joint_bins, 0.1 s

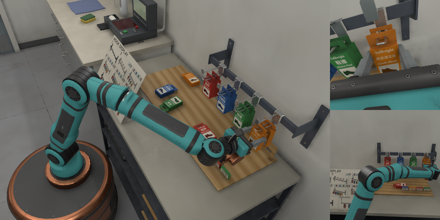R joints 69 20 86 97 54 72, 566 -796 226, 96 -26 -8, -26 -96 0, 57. Base. Camera -208 -1056 1031, 51 51 -69, 72 -69 3

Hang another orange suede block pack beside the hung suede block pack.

128 129 127 128 128 128 114 128 128 128
